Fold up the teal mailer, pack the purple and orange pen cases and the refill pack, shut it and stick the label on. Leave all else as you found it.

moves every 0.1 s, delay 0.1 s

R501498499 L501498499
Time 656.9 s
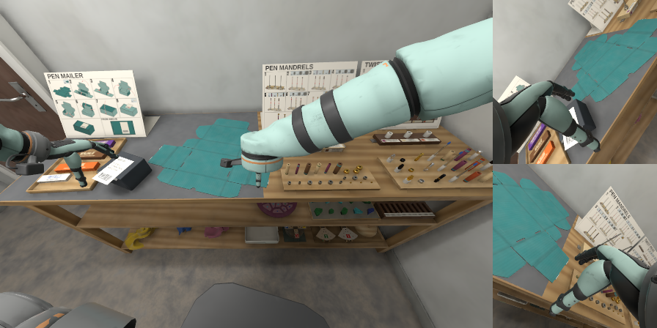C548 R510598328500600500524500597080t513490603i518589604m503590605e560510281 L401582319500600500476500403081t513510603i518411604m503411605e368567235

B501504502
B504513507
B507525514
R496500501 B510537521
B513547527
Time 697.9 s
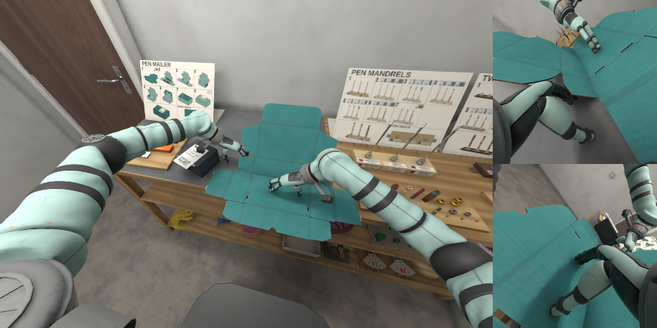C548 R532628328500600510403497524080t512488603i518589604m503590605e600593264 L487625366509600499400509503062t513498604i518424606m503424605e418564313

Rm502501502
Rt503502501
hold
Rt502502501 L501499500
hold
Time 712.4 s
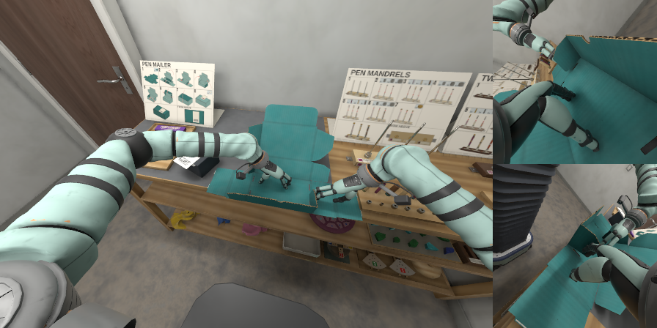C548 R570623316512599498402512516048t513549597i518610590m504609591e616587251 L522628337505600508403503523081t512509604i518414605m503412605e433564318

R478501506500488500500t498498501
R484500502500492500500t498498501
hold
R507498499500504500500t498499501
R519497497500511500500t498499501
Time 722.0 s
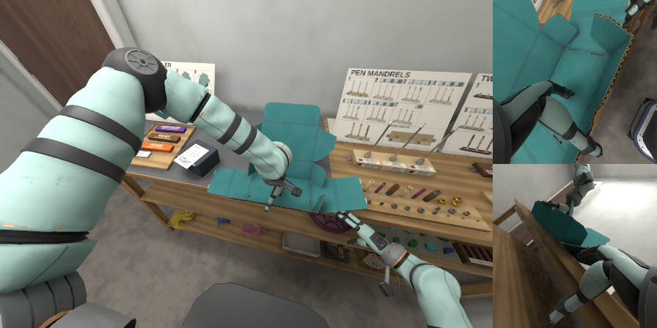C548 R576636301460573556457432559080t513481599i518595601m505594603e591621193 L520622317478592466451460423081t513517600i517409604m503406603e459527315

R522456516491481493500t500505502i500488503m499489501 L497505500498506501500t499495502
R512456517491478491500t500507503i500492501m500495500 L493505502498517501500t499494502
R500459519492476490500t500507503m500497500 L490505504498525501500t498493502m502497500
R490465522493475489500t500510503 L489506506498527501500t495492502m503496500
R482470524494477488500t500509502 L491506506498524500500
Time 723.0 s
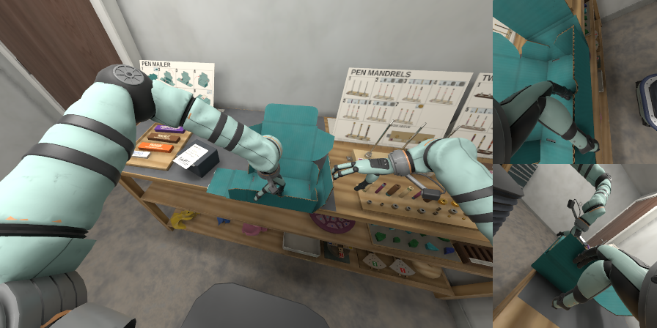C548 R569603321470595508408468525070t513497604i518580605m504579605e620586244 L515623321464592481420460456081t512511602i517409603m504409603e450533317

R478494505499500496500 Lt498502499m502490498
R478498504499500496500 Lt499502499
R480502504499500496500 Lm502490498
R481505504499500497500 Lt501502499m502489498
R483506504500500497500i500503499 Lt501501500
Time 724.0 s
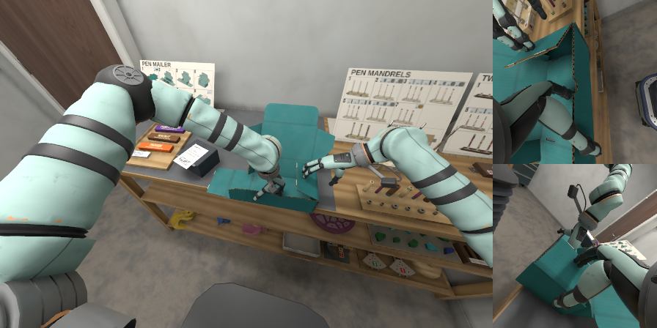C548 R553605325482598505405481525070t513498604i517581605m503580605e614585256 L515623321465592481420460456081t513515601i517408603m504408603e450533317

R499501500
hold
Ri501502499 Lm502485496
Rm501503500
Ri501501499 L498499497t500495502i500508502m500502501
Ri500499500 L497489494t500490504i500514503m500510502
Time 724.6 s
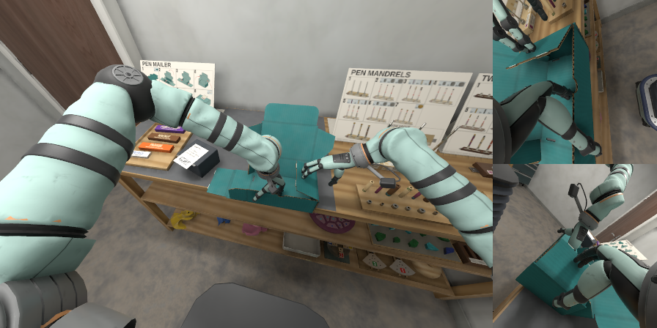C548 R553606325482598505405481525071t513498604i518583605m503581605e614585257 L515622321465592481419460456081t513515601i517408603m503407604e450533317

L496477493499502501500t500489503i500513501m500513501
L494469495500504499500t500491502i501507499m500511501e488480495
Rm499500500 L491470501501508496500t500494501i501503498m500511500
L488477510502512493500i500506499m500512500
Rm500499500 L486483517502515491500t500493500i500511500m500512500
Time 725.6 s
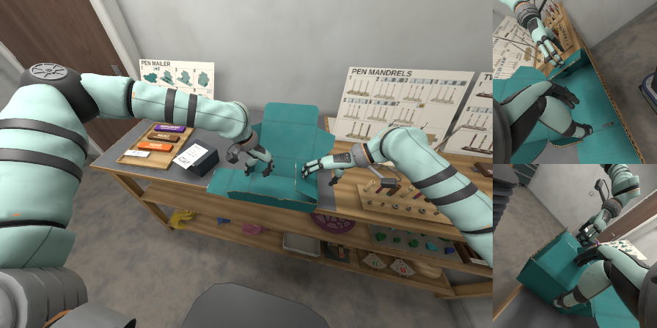C548 R553605324482598505405481525071t513498604i518581605m504582605e614584256 L506603331482598497402482490041t513489605i518435605m504435605e425531313

Rm500498500 L492497523500516492500t500498500i500500499m500501500
L494500524499516492500t500493499i500502500m500501500
L495503525498517494500t500502500i500495501m500497501
L496507525498517494500
L497513519499514495500
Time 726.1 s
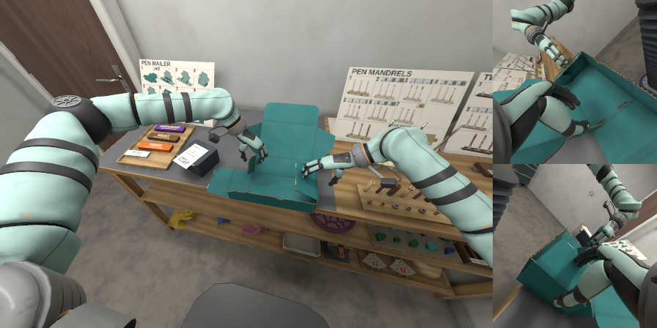C548 R553605324482598505405481525070t513498604i518581605m504581605e614584256 L502603345495600498402496521034t513484604i518438605m504437605e421544314

L498520511500508497500
L499523505500503499500i500499500
L499520501e507511501
L499514499501500500500
hold
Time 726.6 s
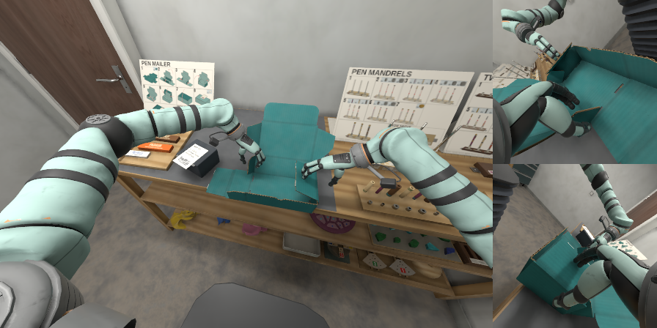C548 R553606324482598505405481525070t513498604i518581605m504581605e614585255 L502614350499600497405500532037t513485604i518436605m504436605e426554316

hold
Rm499499500
hold
Lt500495500i500505500m500505500
Rm500499501 L500499499
Li500505500m500505500
Lt500497500i500505500m500505500
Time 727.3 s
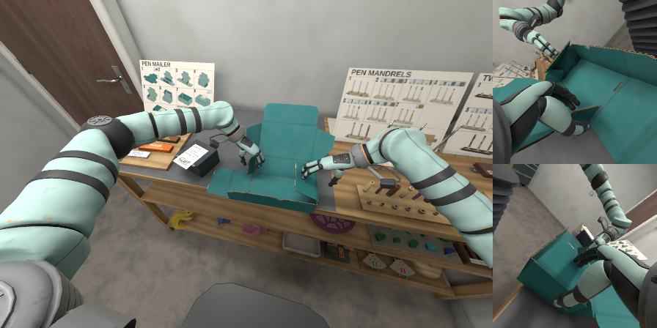C548 R553606324482598505405481525070t513498604i518581605m503581605e614585256 L502615350499600498405500532030t513482604i518439605m504439605e426555316

Lt500497500i500505500m500505500
Lt500497500i500505500m500505500
Lt500497500i500505500m500505500
Lt500497500i500505500m500505500
Lt500496500i500505500m500505500
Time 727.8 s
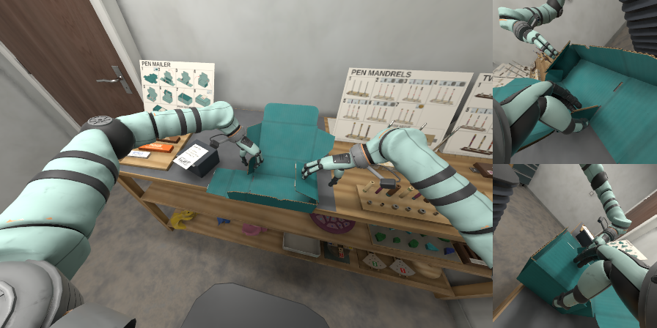C548 R553606324482598505405481525070t513498604i518581605m503581606e614585256 L502615350499600498405500532019t513478604i518447605m504447605e426555316

Li500506500m500505500
Lt499496500i500506500m500505500
Lt499496500i500506500m500506500
Lt500496500i500505499m500506499
Lt500496500
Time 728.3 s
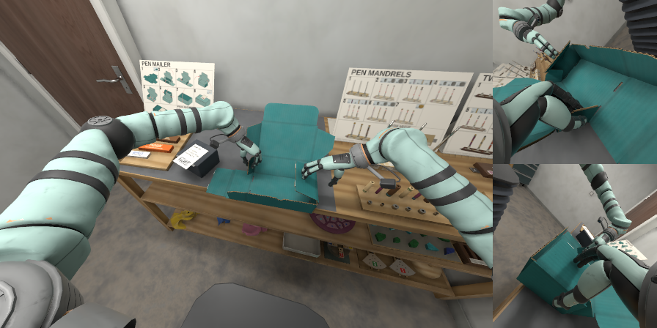C548 R553606324482598505405481525070t513498604i518581605m503581606e614585256 L502615350499600498405500532006t513473604i518455606m504454606e426555316

Lm500501499
Rm500500499 Lt501490497i499506498m500503498
Lt502480491i498513494m500507496
Lt504473486i498518490m501510494
hold
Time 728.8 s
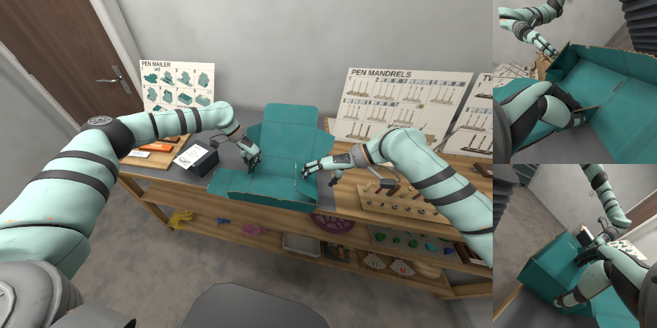C548 R553606324482598505405481525070t513498604i518581605m503581605e614585256 L502615350499600497405500532000t513469604i518459605m503457605e426555316

Li496517491m500510495
Ri500499501m501500501 L499499497502500499500
L499501495506499498500
L498502493510498498500
L498504490512497498500
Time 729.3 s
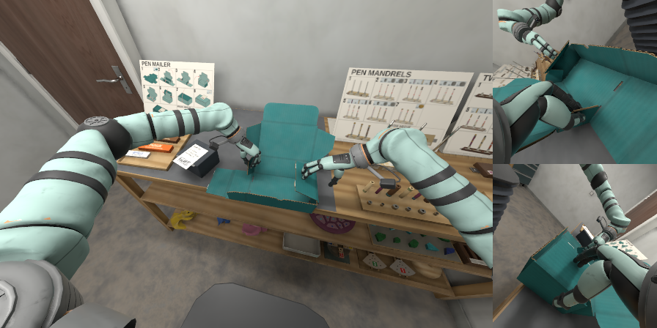C548 R553606324482598505405481525070t513498604i518581606m504581605e614585255 L502616349501600502405500531000t513469604i518460605m507459604e423555315

L499506489513497497500
L499507489514497497500
L499507489513497496500
Rm499500500 L500508491512498496500e490495496
L500507492510498497500
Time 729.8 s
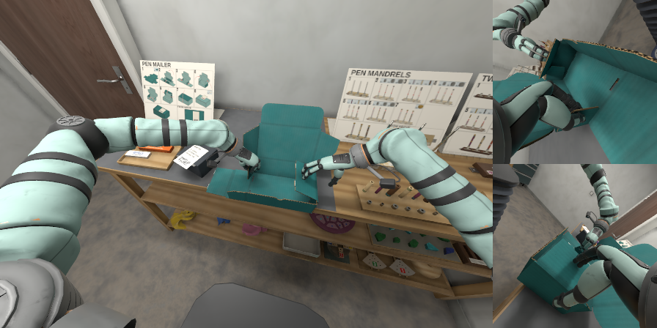C548 R553606325482598505405481525070t513498604i518581606m504581605e614585256 L502618345506596527403499525000t513470604i518461604m507459604e414553313

L500505494507499498500
L500503496504499499500
hold
L499501499500500500500t505473487
Rm500501500
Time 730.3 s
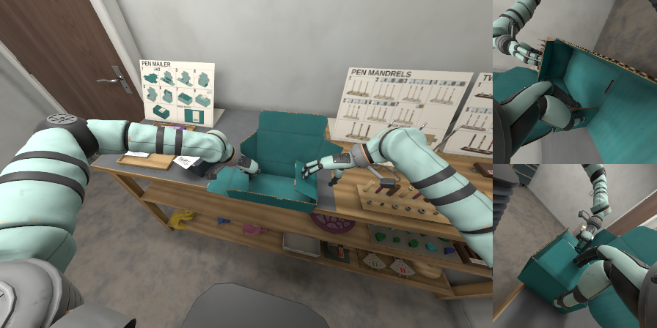C548 R553606325482598505405481525070t513498604i518581606m503581605e614585256 L502620343509592538403499523000t513469604i518460605m507459604e412551311

hold
L500500499
R497502501500500498500t499506500i500497499m500495500
R493506503499500496500
R491510503498500494500t500506500i500496500m500495500
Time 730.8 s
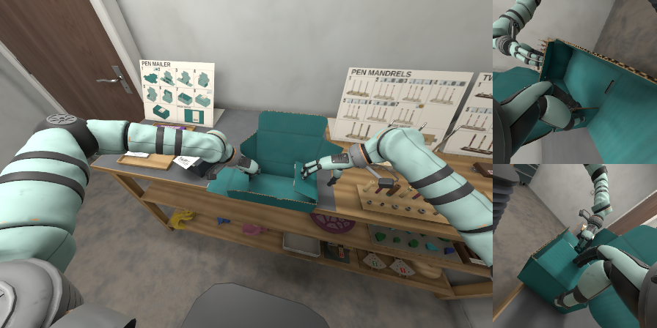C548 R552607325484599505405483525065t513501604i518578605m504579605e614585256 L502620343509592538403500523000t513469604i518460605m507459604e412551311

R492512502498501493500t500505500i500494500m500495500
R495512501499501493500t500505500i500494500m500495500
R497512500499500494500t500505500i500495500m500495500
R497510500499500495500t500505500i500495500m499495501
R496507501t500505500i500495500m500496501
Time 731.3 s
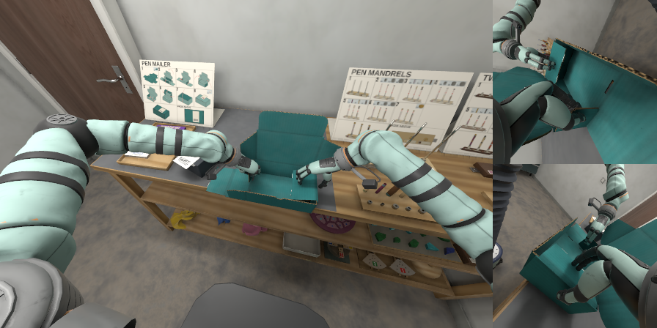C548 R550614326495600502404495526049t513509604i518571605m504570604e611584260 L502620343509592538403500523000t513469604i518460605m507459604e412551311

R497506500499500499500t500505500i500495500m500495501
R500509499499499498500t500499500i500495500m500501500
R502511499499499497500i500495500
R502510499499500497500t500499500i499500500m500499500 Lt506473487m498510495
R502508499500500497500t500508500i500497500m500496500e496505501
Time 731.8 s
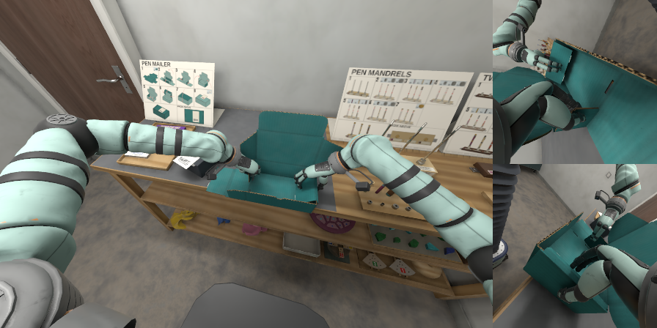C548 R549619326500600500403500525043t513510604i518564605m504568605e609585261 L502620343509592538403500523000t513469604i518460605m506459604e412551311

R503506499500499496500e496504501 Lm499508496
R503506499499499496500i500496499m500497499 Lm501505498
R502505499499499497500t500506499i500495499m500496499
R502504498499499497500i500495500m500496500 Lm500507497
R502504498499500497500t500504499i500496500
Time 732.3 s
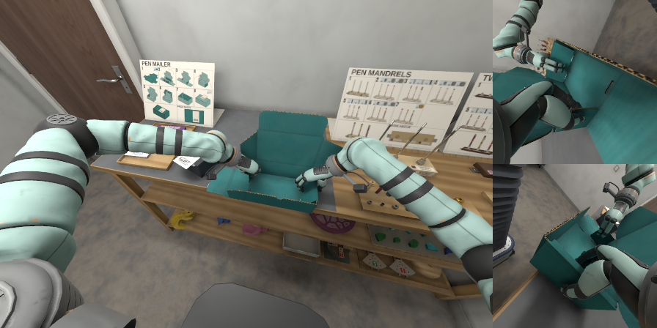C548 R551623326506600498403506524029t513519604i518560604m504562604e608587262 L502620343509592538403500523000t513469604i518460605m503458605e412551311

R502503499500500498500t501505499i500495500m500497500
R503501499500499499500t501506499i500495499m500496499
R503500499t501506499i500495499
R503499499t500507499i500494499m500496500
Rt500506499i500494499m500497500
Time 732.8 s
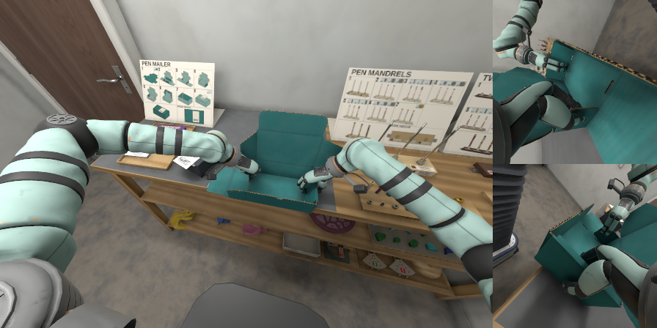C548 R552624326508600498403509523018t513525603i518555604m504557604e608586262 L502620343509592538403500523000t513469604i518460605m503458605e412551311

Rt500507499i500493499m500496500
Rt500508498i499492498m500496499
Rt501509497i499492498m500496499
Rt501510497i499492498m500496499
Rt501510497i500493498
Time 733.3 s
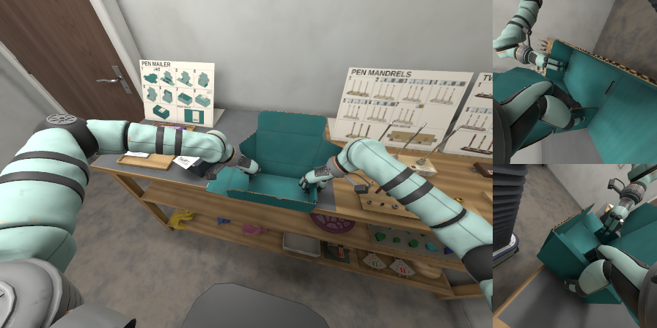C548 R553624326508600498403509523007t513530602i517549604m504551603e608586261 L502620343509592538403500523000t513469604i518460605m503459605e412551311

Rt501511497i500492498m500497500
Rt501513496i500491497m500496500
Rt501514495i500489496m500496499
Rt501516494i499488495m500495498
Rt501518493i499487495m500494498
R500502499501499503500i499487495
R501507500503499509500 Lt505474487i497518490m501506497
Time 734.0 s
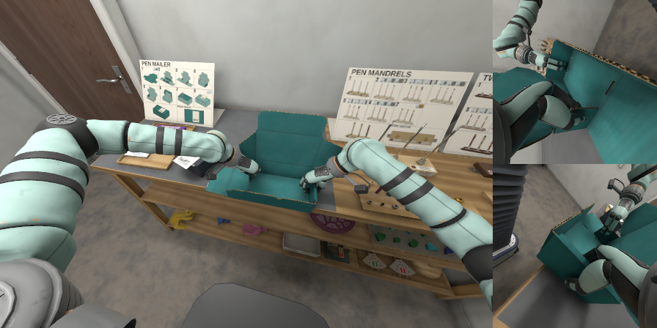C548 R553624326508600498403509523004t513531603i517548604m503548604e608586261 L502620343509592538403500523000t513469604i518460605m503459605e412551311

R502512500503500513500t501515494i500490496m500496498
R502515500503500514500t502513495i500492497m500497499
R502516500502500511500t501511496i499493497m500498499
R501514500t501510497i499494498m500498500
R500514500t501509497
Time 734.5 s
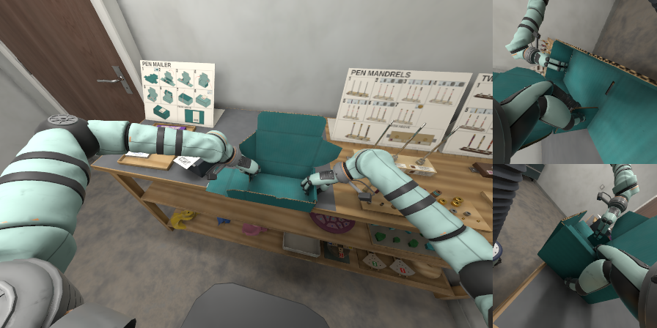C548 R553627327487599503403487522004t513530603i518547604m503548604e608594256 L502620343509592538403500523000t513469604i518460605m504459605e412551312

R500515500i500495498m500499500
R501515500
R501515499t501510498
hold
hold
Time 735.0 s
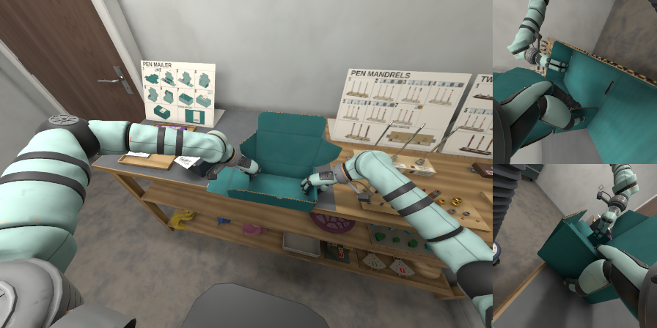C548 R553628328488599503403488523005t513529603i518546604m503547604e608594257 L502620344509592538403500523000t513469604i518460605m504459605e413551313

Rt501509498i499496499
hold
hold
hold
hold
hold
hold
R501516499
hold
hold
R501515499
hold
hold
hold
hold
R501516499
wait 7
R502514501502500502500t501513496i500494498m501498499
R502513504506499502500
R503513507509499501500t501514495i500493497
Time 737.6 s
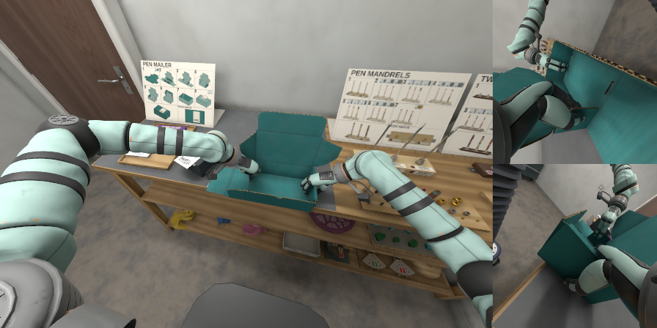C548 R553628328488599504403487523005t514529604i517546604m503547604e608594257 L502620344509592538403500523000t513469604i518460605m504459605e413551313

R504513510512500500500
R504513511513500499500
R504513512513500499500
R504513512511499500500
R504515509507499501500
